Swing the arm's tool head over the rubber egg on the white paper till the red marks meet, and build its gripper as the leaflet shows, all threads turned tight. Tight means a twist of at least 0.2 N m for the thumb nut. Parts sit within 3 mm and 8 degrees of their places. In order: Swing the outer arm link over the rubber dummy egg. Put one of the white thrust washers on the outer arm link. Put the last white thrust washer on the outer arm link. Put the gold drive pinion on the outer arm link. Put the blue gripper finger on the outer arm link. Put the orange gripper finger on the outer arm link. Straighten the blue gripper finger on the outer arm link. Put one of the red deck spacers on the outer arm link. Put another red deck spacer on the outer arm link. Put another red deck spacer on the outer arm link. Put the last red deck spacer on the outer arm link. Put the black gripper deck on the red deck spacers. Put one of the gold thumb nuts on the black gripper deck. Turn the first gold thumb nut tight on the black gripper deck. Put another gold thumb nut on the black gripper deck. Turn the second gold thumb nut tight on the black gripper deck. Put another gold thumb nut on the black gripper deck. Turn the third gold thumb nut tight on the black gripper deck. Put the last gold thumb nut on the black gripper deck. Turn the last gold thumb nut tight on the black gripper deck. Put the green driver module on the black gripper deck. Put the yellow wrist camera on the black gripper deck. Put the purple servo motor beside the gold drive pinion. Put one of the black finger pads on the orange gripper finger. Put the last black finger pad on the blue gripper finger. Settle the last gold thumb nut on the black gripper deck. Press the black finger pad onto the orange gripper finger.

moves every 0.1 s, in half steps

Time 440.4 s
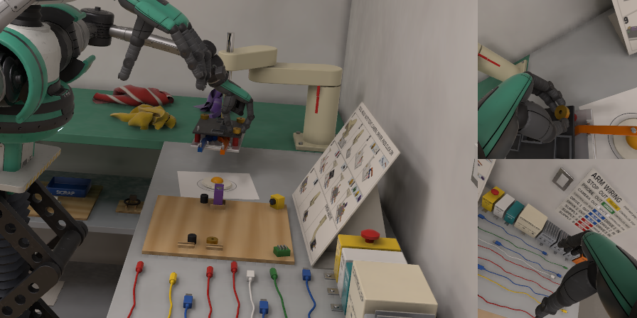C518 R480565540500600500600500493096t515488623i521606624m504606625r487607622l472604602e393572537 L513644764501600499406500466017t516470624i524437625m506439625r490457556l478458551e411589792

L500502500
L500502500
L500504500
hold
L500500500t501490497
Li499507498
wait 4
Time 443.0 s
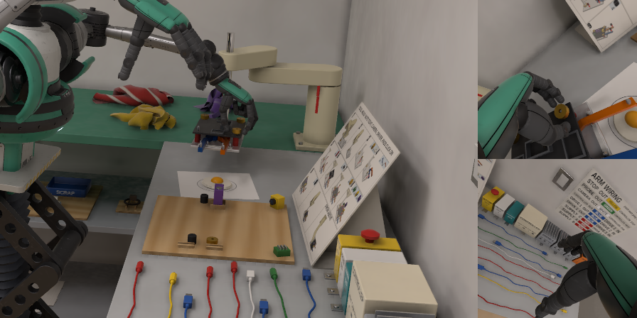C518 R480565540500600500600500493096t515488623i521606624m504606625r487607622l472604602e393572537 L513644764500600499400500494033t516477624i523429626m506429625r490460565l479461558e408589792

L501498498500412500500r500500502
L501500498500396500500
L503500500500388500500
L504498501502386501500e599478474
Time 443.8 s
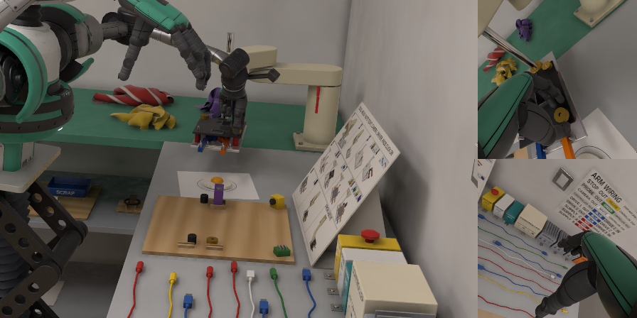C518 R480565540500600500600500493096t515488623i521606624m504606625r487607622l472604602e393572537 L513644765501600499507499400033t516477624i523429626m506429625r490460566l478461559e439584782

L500500500500396503500e573496449
L500500500500412503500e552488458
L499498502502446501500
hold
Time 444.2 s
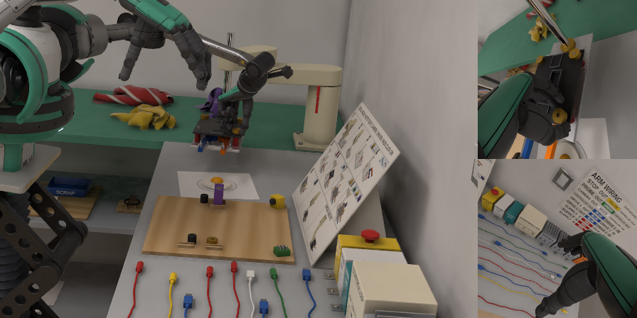C518 R481565540500600500600500493096t515488623i521606624m504606625r487607622l472604602e393572537 L513644765501600500556499417033t516477624i523429626m506429625r490460566l478461559e450583774

hold
hold
L500498497t499498500i500504500m500503500e503490497
L501498493t499496500i500506500m500505500e504488495
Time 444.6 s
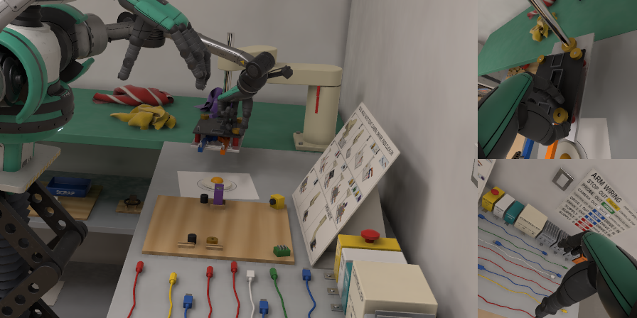C518 R480564540500600500600500493096t515488623i521606624m504606625r487607622l472604602e393572537 L513644764501600500556500417030t515476624i523431626m506430625r490460566l478461559e450582774

Lt500496500i500506500m500505500
Lt500496501i500505500m500505500
Lt500496501m500505500
L500498500500504500500t500496500m500503500
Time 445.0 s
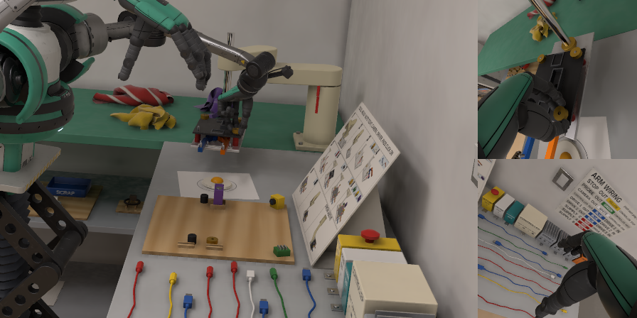C518 R480565540500600500600500493096t515488623i521606624m504606625r487607622l472604602e393572537 L513644764500600500555500417020t515472625i524437626m506437626r490460566l478461559e450582773

L500498500500528500500t500495498i500504499m500502499e485488511
L498500499500554500500t500496499i500501499m500501499
L497500500500576500500
L497498500500588500500t499498500i500502500
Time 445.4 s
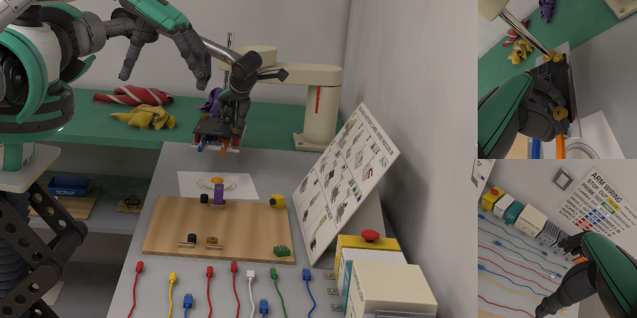C518 R480565540500600500600500493096t515488623i521606624m504606625r487607622l472604602e393572537 L513644764500600500516500401019t516471625i524437625m506437625r490460566l478461559e445580777

L497498500500594500500t499494498i500504499m500503499r500500499l500500499
L497500500500596500500t499490497i499506499m500504499r500500497l501500497
L498500499498596499500t499491497
L498498499498594499500t499492498m500502499r500500497
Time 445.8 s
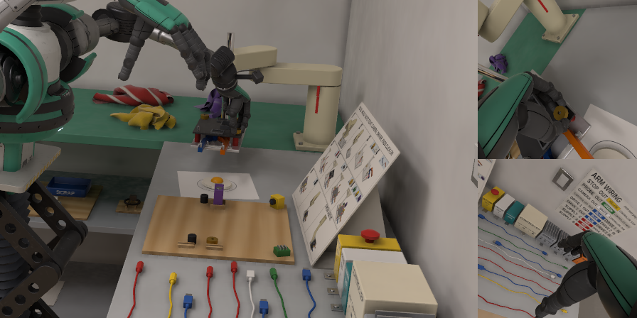C518 R480565540500600500600500493096t515488623i521606624m504606625r487607622l472604602e393572537 L513644764500600499449499414018t516470624i524438626m506437625r490460563l479461557e430583786

L499498502498594499500r500500497l500500498
L499498502501596498500t500493498l500500498
L499498502500596497500r500500497l500500498
L500498500498594499500i499505498l500499498
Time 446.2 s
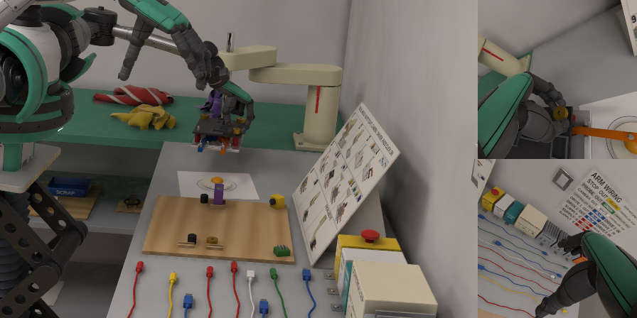C518 R480565540500600500600500493096t515488623i521606624m504606625r487607622l472604602e393572537 L513644764500600500406500467018t516471624i524438626m506437625r490460560l479461555e414588792

L499498502498584499500r500499498
L499498502498570499500t500494499i500504499
L502498501498542499500t500498500i500501500m500501500r500500501l500501500
L502498501498518499500t500501500i500499500m500499500l500501501
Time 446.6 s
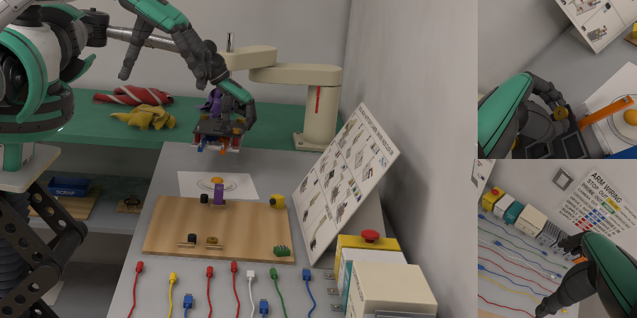C518 R480565540500600500600500493096t515488623i521606624m504606625r487607622l472604602e393572537 L513644764500600500400500508019t516472625i524438626m506437625r491460559l478460554e408589792

L500496500t500501500m500498500
L500496500500492500500t500501500i500498500m500497500
L500496500500464500500t500502500i500497500m500497500
L500498500499434502500t500505500i500493500m500494500r500500501l500500501
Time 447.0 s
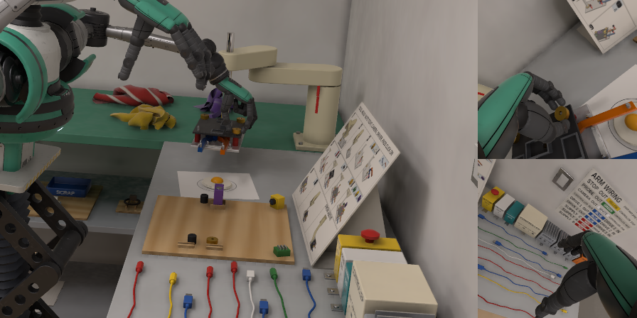C518 R480565540500600500600500493096t515488623i521606624m504606625r487607622l472604602e393572537 L513643764500600500400500492024t516474625i524435626m506434625r491460560l478461554e408589792

L500500500499410502500i500493500r500500502l500500502
L500500500500394500500t499503500i500496500l500500503
Re500502500 L501500498503388500500r500500502e585472481
L503500500502386501500r500500502
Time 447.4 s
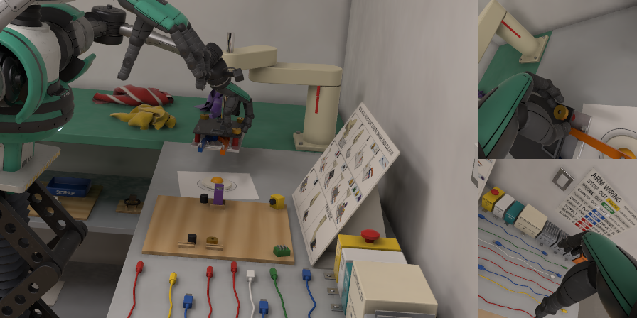C518 R480565540500600500600500493096t515488623i521606624m504606625r487607622l472604602e393572537 L513644764501600499433500426033t515477625i524429626m506430625r491460563l478461557e420586790

L503496503502386501500l501500502
L500500500502386501500r500500502
L500500500502386501500r500500502e592480448
L500500500500388503500t500496500i500504500m500502501r499500502l500500501
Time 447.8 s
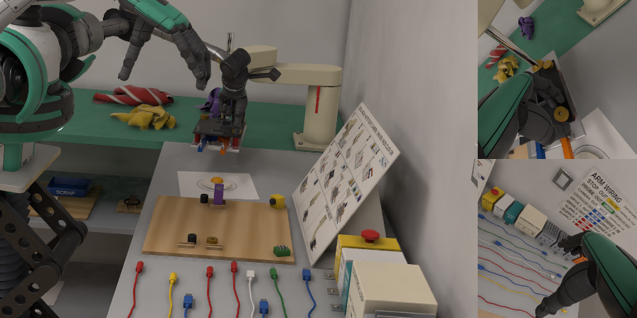C518 R480565540500600500600500493096t515488623i521606624m504606625r487607622l472604602e393572537 L513644764502600499510499400033t515477625i524430626m506430625r491460565l479461559e440581781

L500498500500400503500t500494500i500506500m500504501
L498500499500418503500t500494500i500506500m500505500e548488459
L498502499500450503500t500495500i500505500m500506500
Lt500496499i500503499m500503499
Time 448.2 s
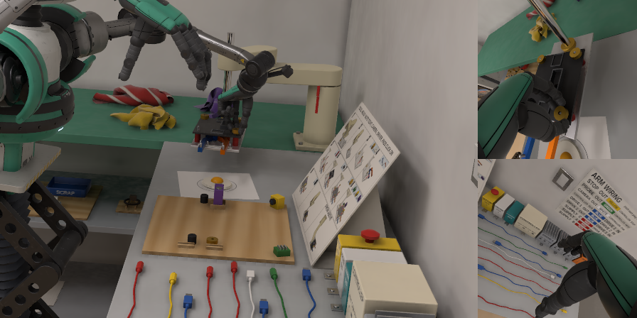C518 R480565540500600500600500493096t515488623i521606624m504606625r487607622l472604602e393572537 L513644764501600500556499417020t515471625i524436626m506435626r490460566l479461560e450579773

L497502500t501488497i499507498m500506498r500500498l500500498
L499500502500506500500t502481494i498510497m500508496r500500497l501500497
L499500502500528500500
L500500500500554500500m500506498r500500497l501499497
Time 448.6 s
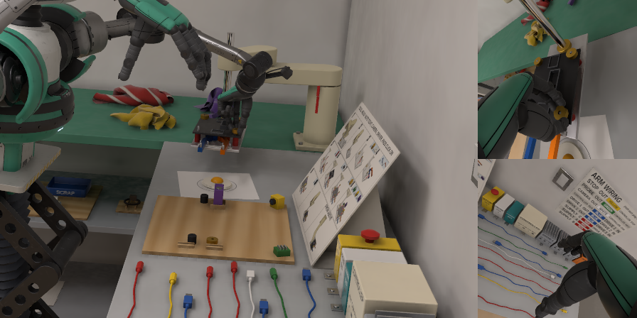C518 R480565540500600500600500493096t515488623i521606624m504606625r487607622l472604602e393572537 L513644764500600500544499410016t516469624i523438625m506438624r490460563l479461557e449579774

L499500502500576500500t501485495r500500497
L499500502500590500500t500487496i499508498m500505499l500500498
L499500502500594500500t500488497i499507498m500504499r500499497l500500498
L500500500498594499500t500489497i499506498m500503499l500500498
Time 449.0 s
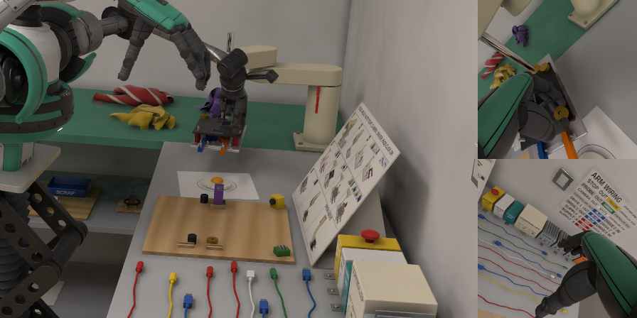C518 R480565540500600500600500493096t515488623i521606624m504606625r487607622l472604602e393572537 L513644764500600500481500402017t516470624i524438625m506438625r490460559l479460554e439580782

L500500500498594499500t500490497i499505498r500499497l500499498
L500500500500596500500t499491498m500502499l500499498
L500500500501596498500t499492498i500504499r500499498l500499498
L500500500500594497500
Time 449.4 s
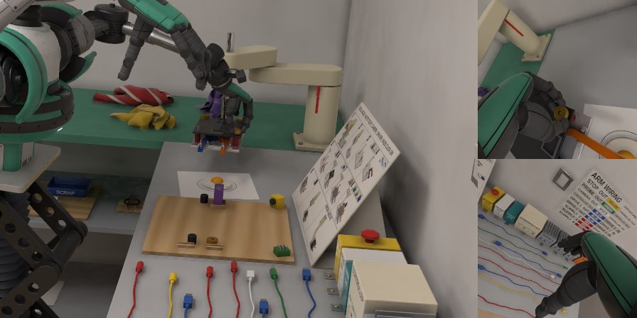C518 R480565540500600500600500493096t515488623i521606624m504606625r487607622l472604602e393572537 L513644764500600500422500437017t515470624i524437625m506437625r490459557l478459552e422585790

L499500502498594499500r500499499l500499499
L500500500498594499500r500499499
L500500500498584499500
L502498501498570499500t500494498i499503499m500502499
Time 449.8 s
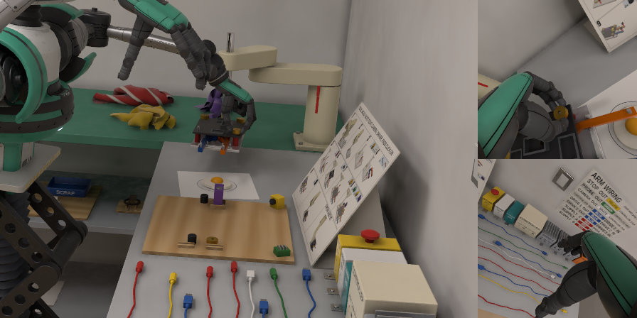C518 R480565540500600500600500493096t515488623i521606624m504606625r487607622l472604602e393572537 L513644764500600500400500496017t515469624i524438625m506437625r490458556l478458551e409589792

L502498501498542499500t500498500i500501500m500501500
L502498501498518499500t500501500i500499500m500499500
Lt500501500i500498500m500498500
L500496500500492500500t500501500i500497500m500497500
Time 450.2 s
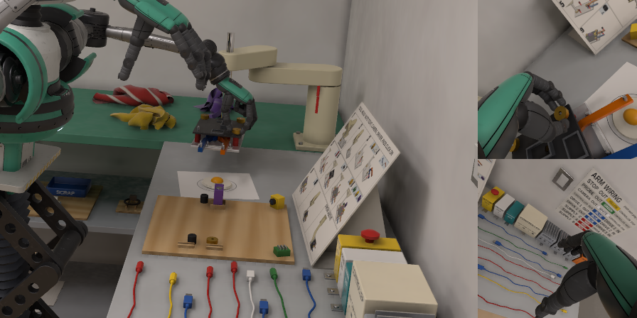C518 R480565540500600500600500493096t515488623i521606624m504606625r487607622l472604602e393572537 L513644764501600500400501509021t515472625i524436625m506436625r490458556l478458551e408590792

L500496500500464500500t500502500i500497500m500497500
L498498499499434502500t500505500i500494500m500494500r500501502l500501501
L498500499499408502500r500501504l501502503
L501500498500394500500l501502505
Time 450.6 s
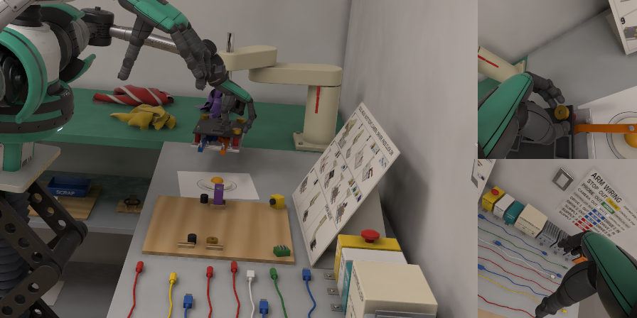C518 R480565540500600500600500493096t515488623i521606624m504606625r487607622l472604602e393572537 L513643764500600499409499458031t515476625i524430625m506430625r490459559l478459553e412589792

Re500502500 L503500500503388500500i499499500r500501506l500501503e586468479
L502500501502386501500l501502503
L502496504502386501500r500501505l501501503
L500500500502386501500r500500502l501501503
